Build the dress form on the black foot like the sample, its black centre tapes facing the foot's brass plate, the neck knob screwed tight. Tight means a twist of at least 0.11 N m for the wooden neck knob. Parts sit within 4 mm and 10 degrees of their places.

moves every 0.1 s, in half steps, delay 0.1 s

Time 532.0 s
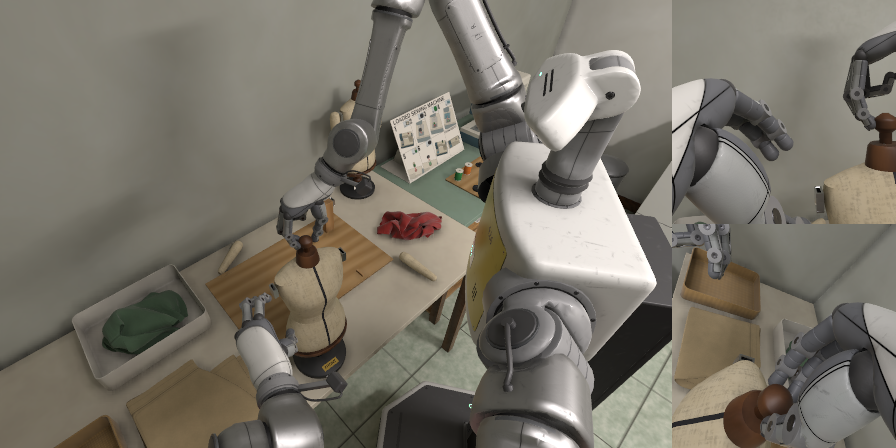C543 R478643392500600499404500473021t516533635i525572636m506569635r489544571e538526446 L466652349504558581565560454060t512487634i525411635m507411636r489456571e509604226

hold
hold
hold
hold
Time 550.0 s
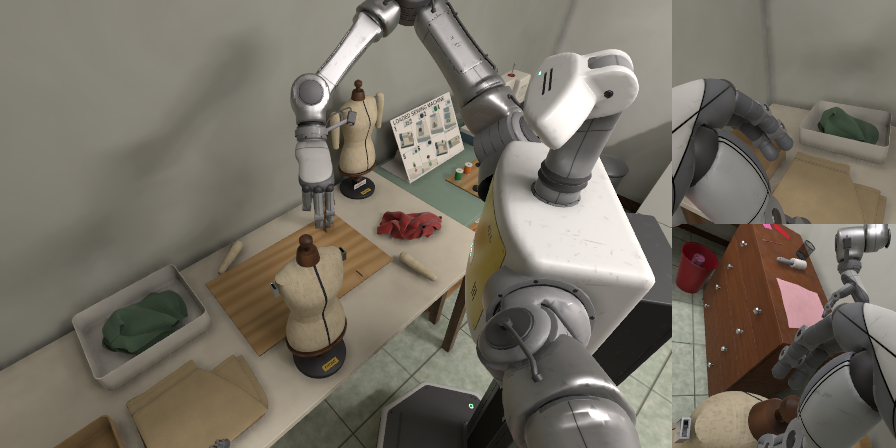C543 R488634403494600496514497401050t513518634i526584635m506584635r489543571e539551485 L459667294489581558598520491060t512487634i525411635m507411636r489456571e541578221

R545536543496462507500 L529572434485470482500e518528487
R546534546496462507500 L529570438485472482500e515532485
R545534547497462505500 L529564447486476483500e502524492
R544536549497462505500 L524556456488480484500
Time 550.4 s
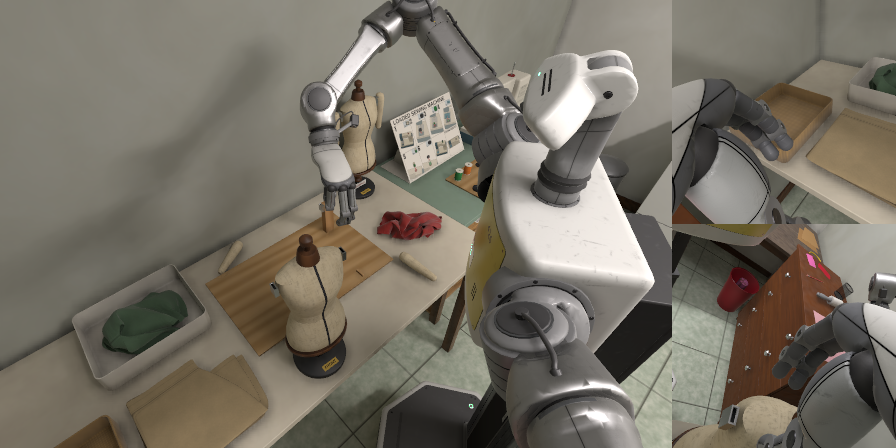C543 R496641411491599491540495408050t513518634i526584635m506584635r489543571e542559494 L464681279489587548599507510060t512487634i525411635m507411636r489456571e545581219

R542538548496462507500 L517544466490484490500
R542538548496464507500 L511530476490486492500
R545538547497464505500 L509516487494492494500
R545540547497462505500e514538528
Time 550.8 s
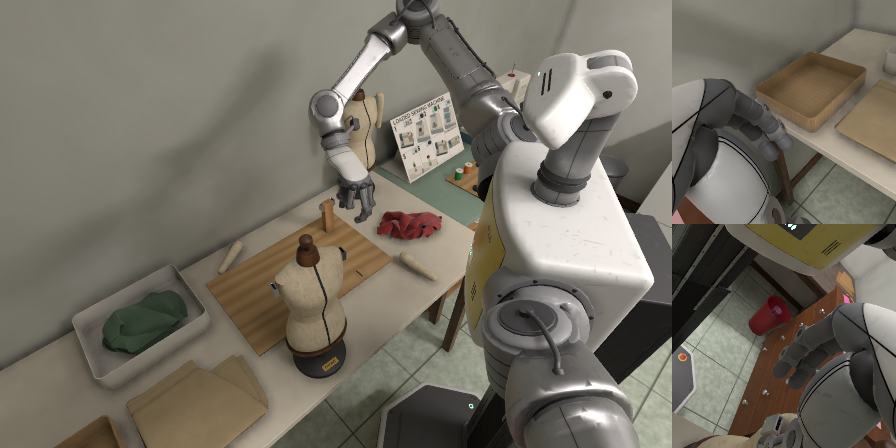C543 R504649421489598486562495422050t513518634i526584635m506584635r489543571e546565500 L467690272491590542598500521060t512487634i525411635m507411636r489456571e544583218

R545542547496462507500e513540526
R543544546496462507500
R542546548497464505500
R542548548499462506500
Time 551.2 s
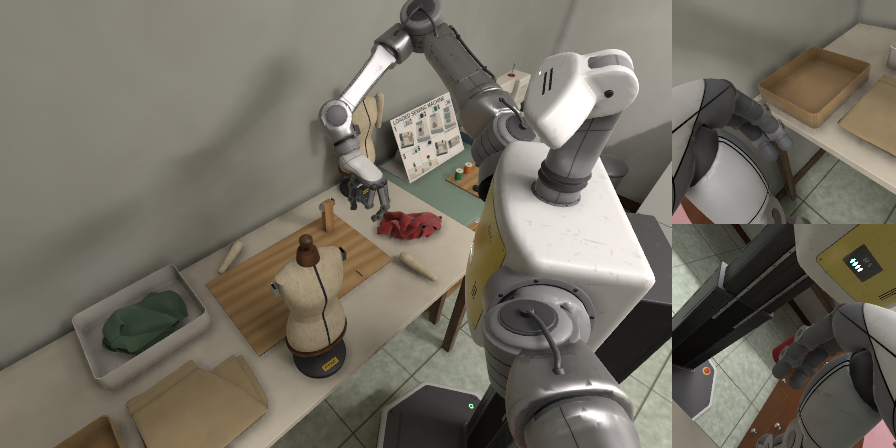C543 R513657430488597479581497441050t513518634i526584635m506584635r489543571e550573505 L467690272492591541598500521060t512487634i525411635m507411636r489456571e544583218

R543552546498462508500
R544554545496462507500
R545556547497464505500
R542558548497464505500
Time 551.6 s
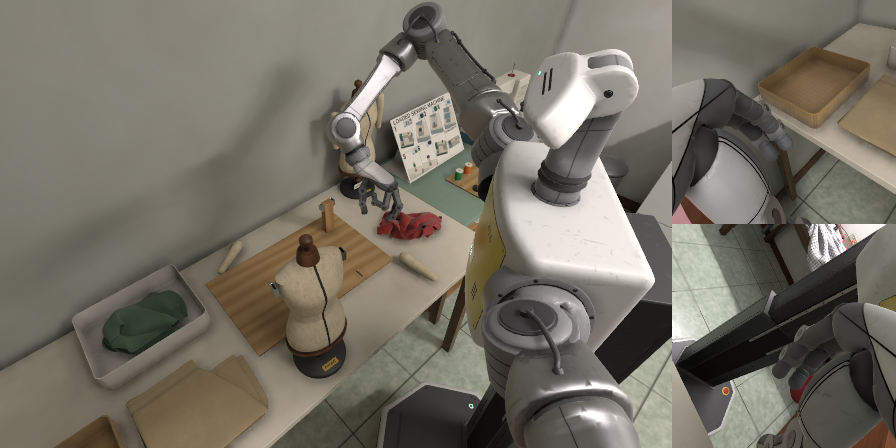C543 R521668439490596474594500465050t513518634i526584635m506584635r489543571e554578509 L467690272492591541598500521060t512487634i525411635m507411636r489456571e544583218

R543562546498462508500e510536515
R541566545498462508500
R541568545498464508500
R541570545497464505500
